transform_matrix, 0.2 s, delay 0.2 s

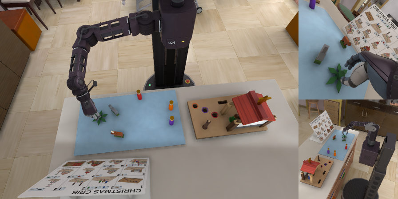R 447 -476 803, 0 0 -100, 93 36 0, 28, tips 12 19 104, 20 60 106, 6 60 105, -8 34 55, -18 33 50. Base. Camera 831 -161 1597, -48 -3 -87, 7 99 -7
matrix: -0.365 0.931 0.000 0.447 0.931 0.365 0.000 -0.476 0.000 0.000 -1.000 0.803; gripper: 0.028; thumb: 0.012 0.019 0.104; index: 0.020 0.060 0.106; middle: 0.006 0.060 0.105; ring: -0.008 0.034 0.055; little: -0.018 0.033 0.050
base: 0.000 0.000 0.000

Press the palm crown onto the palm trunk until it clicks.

matrix: -0.373 0.928 0.000 0.450 0.928 0.373 0.001 -0.478 0.001 0.000 -1.000 0.782; gripper: 0.034; thumb: 0.013 0.016 0.105; index: 0.020 0.063 0.106; middle: 0.006 0.063 0.106; ring: -0.008 0.033 0.055
